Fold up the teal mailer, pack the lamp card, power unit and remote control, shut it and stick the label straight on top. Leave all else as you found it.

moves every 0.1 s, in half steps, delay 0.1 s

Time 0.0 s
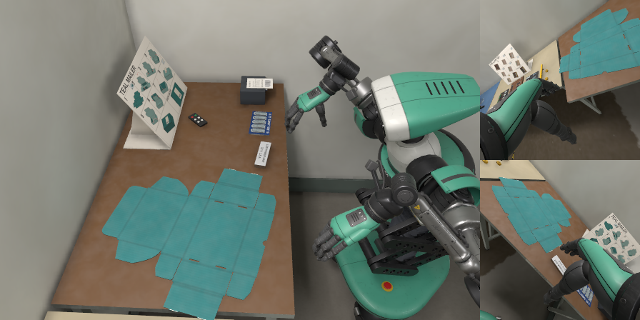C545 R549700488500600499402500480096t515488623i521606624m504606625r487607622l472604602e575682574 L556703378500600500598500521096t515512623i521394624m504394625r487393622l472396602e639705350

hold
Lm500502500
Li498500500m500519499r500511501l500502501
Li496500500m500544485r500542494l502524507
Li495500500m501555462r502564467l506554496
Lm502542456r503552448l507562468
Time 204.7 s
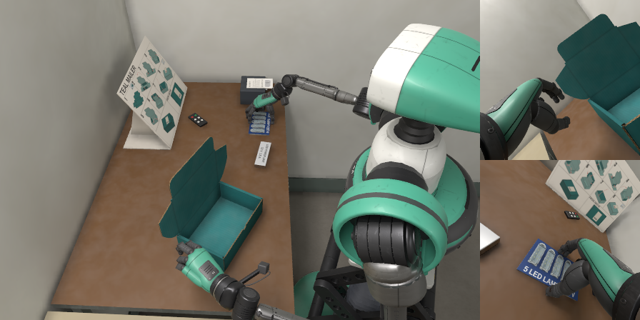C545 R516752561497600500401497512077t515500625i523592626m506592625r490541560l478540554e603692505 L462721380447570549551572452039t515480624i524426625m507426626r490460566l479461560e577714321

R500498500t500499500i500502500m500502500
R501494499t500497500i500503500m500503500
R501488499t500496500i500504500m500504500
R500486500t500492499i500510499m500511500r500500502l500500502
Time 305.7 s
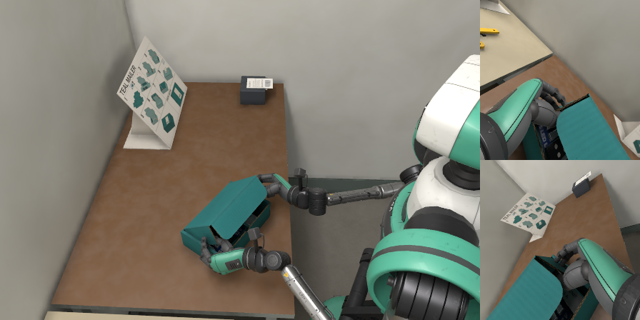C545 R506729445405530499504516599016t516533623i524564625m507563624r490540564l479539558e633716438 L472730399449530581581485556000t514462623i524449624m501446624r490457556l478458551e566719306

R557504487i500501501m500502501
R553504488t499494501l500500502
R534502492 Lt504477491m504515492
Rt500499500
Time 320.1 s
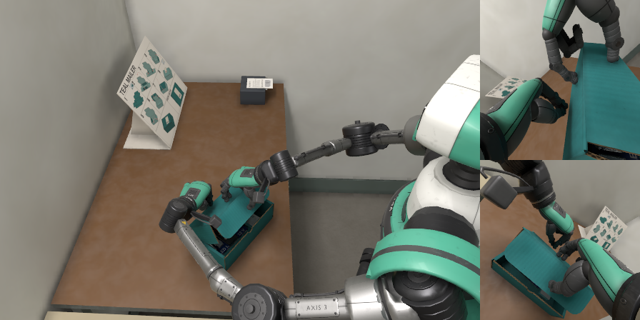C545 R493713422492600504411491545054t515512624i524581625m507581625r490540566l478539559e584690460 L470726427510594533472534410000t514458624i524452625m506449625r490459563l479460557e506680326

Rt500500501
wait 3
Rt499500500 Lt500497499
hold
hold
R509502497507502510500 L507504496
R517506492512502524500i500499501 L517508492500502500500
R521514491516502531500 L520510489
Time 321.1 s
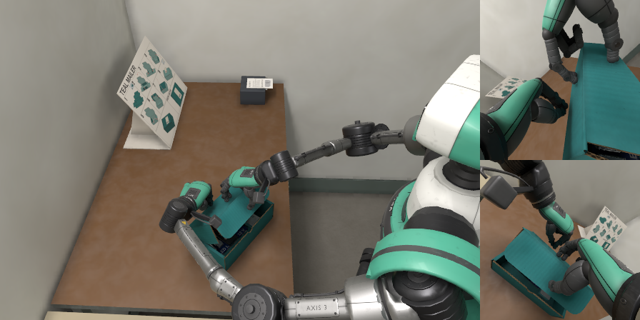C545 R494713422488599507412486546054t515512625i524582625m507581625r490540566l478539559e587691461 L471726426510594533472534410000t514458624i524452625m506449625r490459563l479460557e506680325

R517524492516500531500 L517508489
R510532496514500529500i500498500 L511510492
R504534499511500526500i500500499 L509510495
R500532500508500520500 L506510497
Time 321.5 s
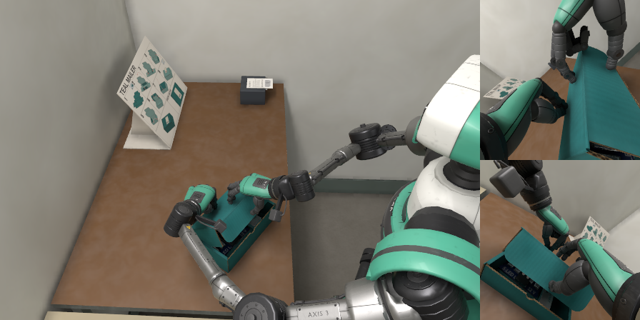C545 R496718421467593517418463543054t514512625i524580626m507581625r490540566l478539559e593695462 L473728425510594533471535411000t514458624i524451625m506449625r490459563l479460557e507682322

R499530501508500514500t501500499e511506500 L506510497t502488496i499503499m500504498
R499524501507500510500i500501500 L506508497t503476489i497509495m499510494r500500499l500500499
R499520501504500507500 L504508499t505466481i496514492m499515490r500499498l500500498
R499514501503500506500t501502500 Lt506464478i495517490m499517489r500500497
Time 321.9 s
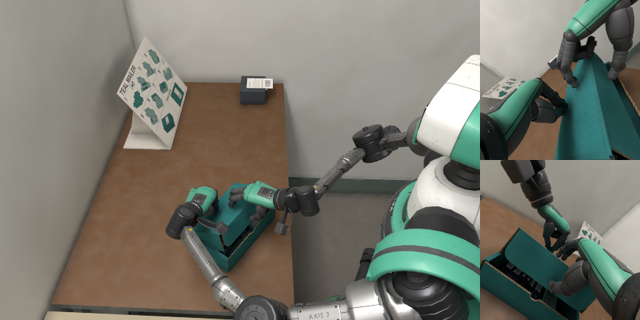C545 R496723420459588522422453541056t515510624i524581625m507581625r490540565l478539559e595697461 L474729424510594533471535411000t514454623i524451625m505449625r490459562l479460556e507682321

R499508501500500503500t501503500 Lt507464478i495519490m500518489r500500497l500499498
Rt501504500r499500502 Li497521489r500500497l500499498
R497504503 Ll500499498
Rt501505500 L501502499t506468479i495519490m499517489r500499498l500499498
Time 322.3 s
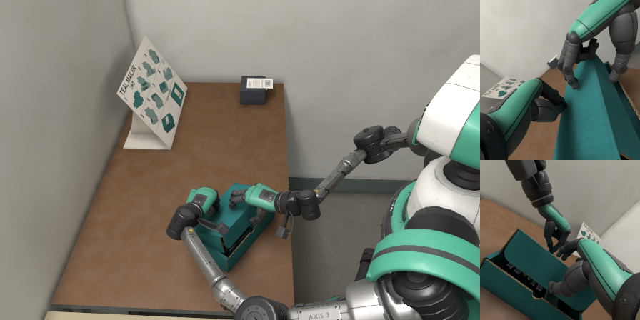C545 R496724420457588523422452541056t515510624i524581625m507581625r490540565l478539559e596697461 L474729424510594533471535411000t514450622i523451625m505449624r490459558l478459553e507682321

Rr500500503 Lt506469481i495518491l500499498
Rt500505501 Lt504475485i496515493m499514492r500499497l500499498
Lt503483490i498511495m499510494l500499498
Lt502492495i499506498m499505498r499499498l500499498
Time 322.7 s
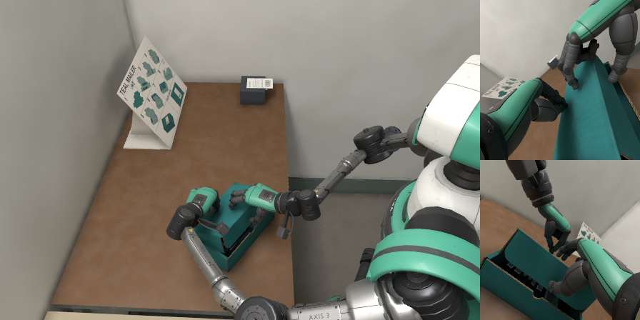C545 R496724420457588523422452541055t515512624i524581625m507581625r490540565l478539559e596697461 L474729424510594533472535411000t515451622i524451625m506449625r490458556l478458551e507682321

Rt500504500r500501503 Lt501497497i499503499m499502499r499499498l500499498
Lt500506501i499498501m501498502
Lt500505501m500498501r500499501l501501501
Lr500500504l501502503
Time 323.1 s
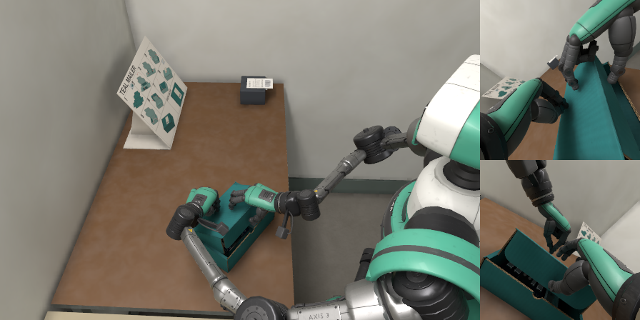C545 R496724420458588523422452541054t515512625i524581625m507581625r490541567l478539559e596697461 L474729424511594533471535411000t515452621i525451625m505450625r490457554l478457549e507682321

R506508500504500507500t500505499 L504506499m500498501r500501505l501502504
R514518495507500516500 L510510496i501499500l501501504
R519524490508500517500r500499500 L513512493t499504500m500497501r500501502l501501503
R514522492507500513500t500503500 L511512495r500501502
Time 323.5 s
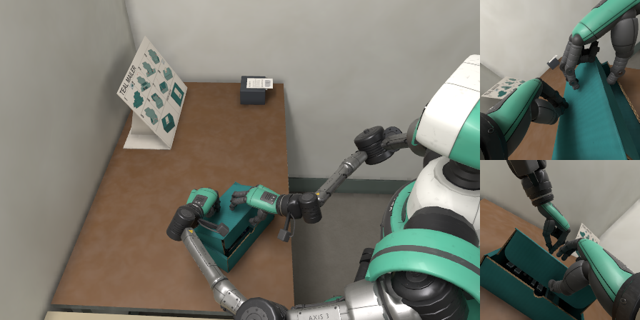C545 R498726420452584525425446539052t515514624i524581625m507581625r490541568l478539559e599699461 L475730423511594533471535411000t515452621i525450625m505450625r490458559l479459553e507683320

R506512497499500496500t500502500r500499499 L507510496
R500504500488500476500t500501500r500500498 L504510499
R496496501481500463500e477484505 L503510497i501499500
R496494498478498457500t499500500
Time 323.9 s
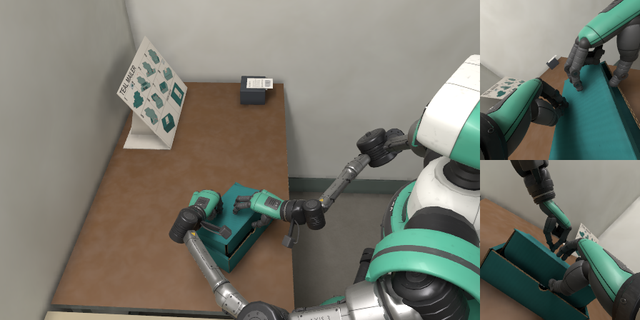C545 R499729419459588522422453541052t516514624i524581625m507581625r490540567l478539559e597698461 L476731423511594533472535411000t515454620i526450625m505448625r490459560l479460555e508683319

R499494496480498461500t499500500 L504512499
R503498494482500467500t499500500 L506512497i500500501
R511502495488500476500t500499500 L506510497t500498500i499502500m500502499
R516504496490498481500 L504510499t501483493i496509497m499510495
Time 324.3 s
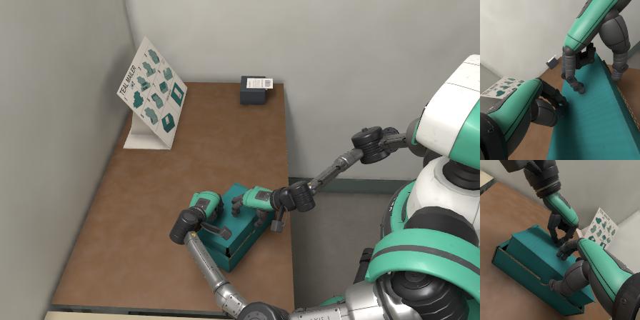C545 R500729418482598509413480546052t515514624i524581625m507582625r490540566l478539559e593696460 L477732422511594533471535411000t514455620i526449626m505447625r490459560l479460555e508684319

R521506499t500498500 Lt503473486i495514493m499515491r500499498l500499499
R521508502499500496500 L501508499t502483492i496510496m500509495r500499497l500500498
R517512500497502494500 L503510497t499497499i497503499m500503499l500500498
R510518499493500487500 L503512497t496506502i499498501m498498502r500499497l500499498
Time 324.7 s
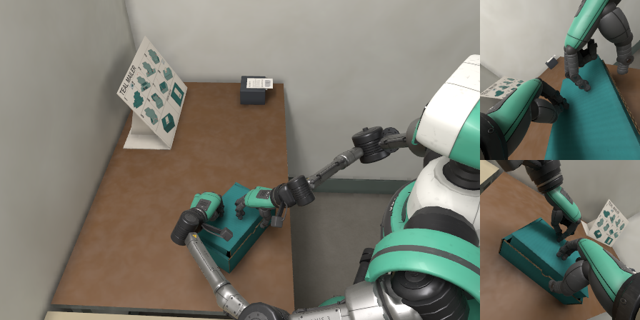C545 R504730418488599506412487545054t515512624i524581625m507582625r490540566l478539559e595697461 L477733422511594533471535411000t516445618i526453624m505452623r490458558l479459553e508684319

R503518500493500484500 L503512497t498510504i500497501m501495503l500499498
R500516500493500484500m499498499 L501510499m501496502r500499499l500499499
R500512500495500489500 L500506500t497509503r500501502l501501501
R501510501m499497500 Li500499501r500501503l501501502
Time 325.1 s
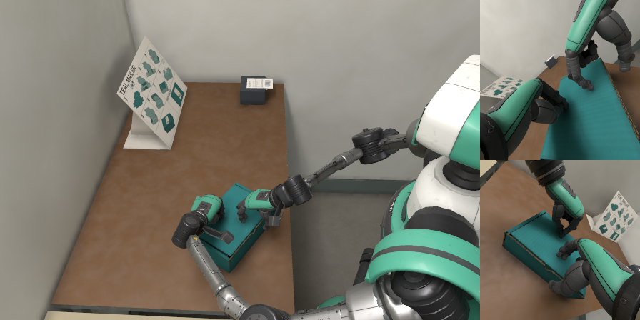C545 R505733417498600501411498546055t515512624i524581625m506582625r490540566l478539559e594697460 L477735422511594533471535411000t516447618i526451625m504451624r490457556l478458551e509685318

R501508501 Ll501501503
R500506500 L500502500i501499501r500500502
Rm500499500 Lt496508502
hold
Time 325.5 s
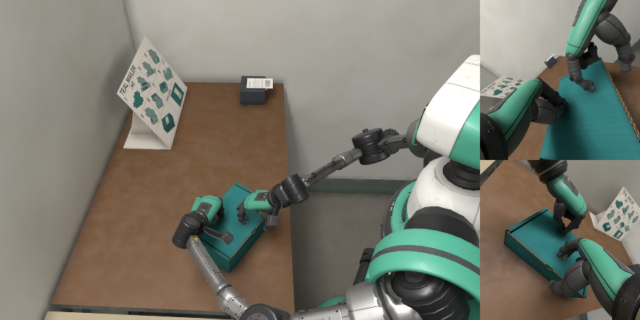C545 R505734417499600500411499546054t515512624i524581625m506581625r490540566l478539559e594697460 L478735422511594533471535411000t516448618i526450626m505451624r490458560l479460554e509685319

Lt496509502i501498501
Rm501500501
R501502501t500502500i500498500m501499501 L500498500
R510474513t500505500i500495500m501496500e502486517 L493470490500498500500
R518438530500498500500m500495500 L485432476
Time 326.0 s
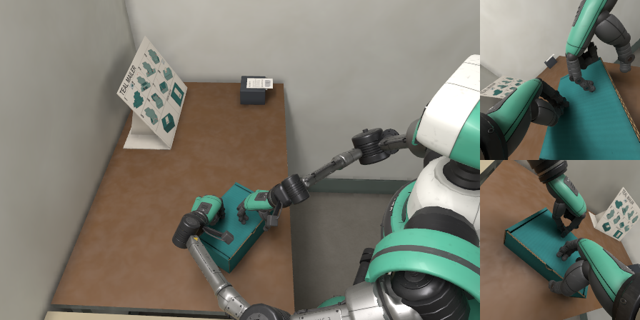C545 R506733418500600500411500546051t515514624i524579625m506579625r490540566l478539559e594696461 L477734421511594533471534411000t516450617i527449626m505452623r490458560l479460554e508685318

R523432558501494510500t500505500i500495500m500495500 L482420459504490502500
R529458583504492518500t500502500i500499500m500499500 L487438446510480502500
R533482601507490524500t501514498i499493500m500494499r500500498l501500499 L493462435513470502500
R533492607507486527500t500502500i500499500m500499500r501500500l501500500e616454566 L496478429516466502500
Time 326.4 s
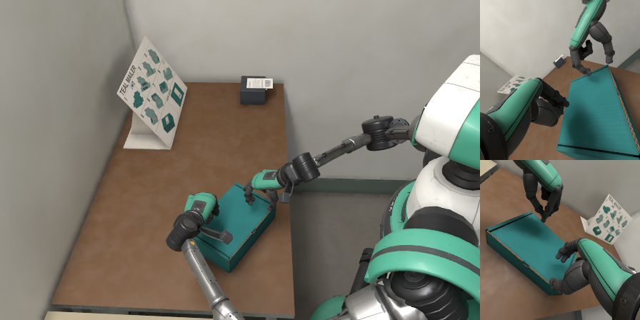C545 R511723433489599503410488541040t515520624i524575625m506575625r490540566l479539559e608691472 L474721411504592539482539410000t516450617i527448626m505452623r490458560l479460554e508680302

R532496608507486527500t501513498i499493499m500493499r500500499l500500499e620442559 L497486428517464503500
R532498608508488528500t500495501i500502500m500502501r500500501l500500501e618434545 L497490428517464503500
R532498608508488528500 L497488431517464503500
R532496608505486528500 L499490429518464502500
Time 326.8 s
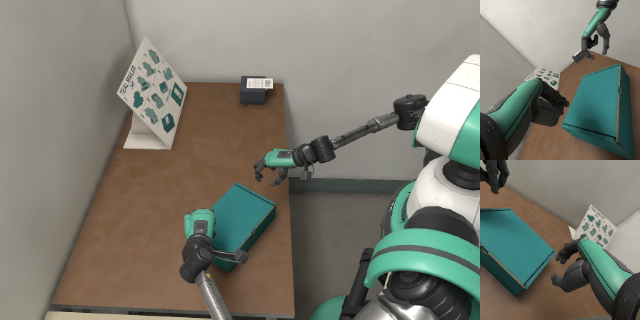C545 R517722456469595507410469531035t515523624i523573625m506573625r490540566l479539559e632678482 L473718397491587549504549413000t516450617i527448626m505452623r490458560l479460554e516677281

R530498610505486528500 L499490429517464503500
R530498610508488528500 L497490431517464503500
R529498600507488527500 L498492438514466503500
R525498587505488523500 L497494445513470502500
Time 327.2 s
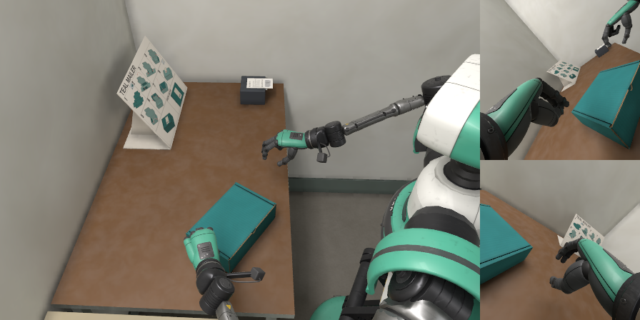C545 R523721478451587508416450520039t515520624i523574625m506574626r490540566l479539560e647665483 L472715384476580554524559423000t516450617i527448626m505452623r490458560l479460554e525669267

R520498575504490521500 L497494450513472502500
R516498565504490518500e532526481 L497496453510476502500m499495503
R516498560504492516500e536568463 L498494458508478503500
R517498564504494516500e535612436 L499494462508480503500
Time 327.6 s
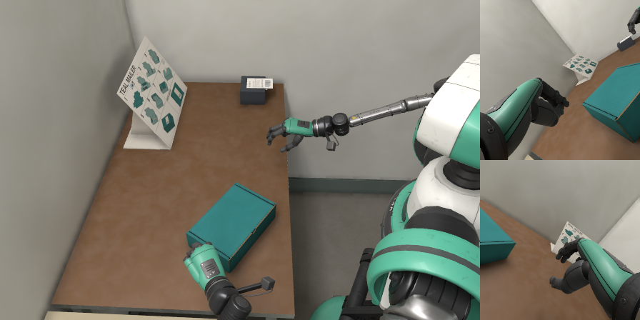C545 R527721491440580506421440512039t515520624i523574625m506574626r490540566l479539560e654670479 L471713374465576555535565433000t515452618i527448626m504451625r490458560l479460554e530665260

R524500580505494517500 L500494456511478503500t496505502i499501500m500497501
R530502598507492521500 L500490445514472503500t498497499i498503499m500502499r500501501l500500501
R527500585507492521500 L500492448513472502500t501481492i495511496m500510494
R513500546503494514500 L499496470507482502500t503469482i494517492m499517489r500500499l500500499
